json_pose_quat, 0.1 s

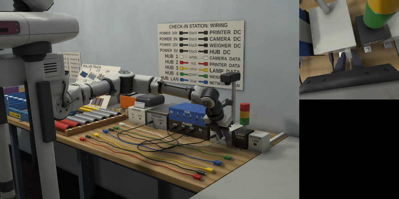R 874 -288 43, 51 0 -86, -1 -100 -1, 22. Base. Camera -360 -1030 523, 71 67 -21, 68 -73 -4
{"arm": {"position": [0.874, -0.288, 0.043], "rotation": [0.004, -0.965, 0.007, -0.263], "gripper": 0.022}, "base": [0.000, 0.000, 0.000]}

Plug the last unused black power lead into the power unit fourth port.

{"arm": {"position": [0.874, -0.287, 0.044], "rotation": [0.003, -0.965, 0.007, -0.262], "gripper": 0.032}}
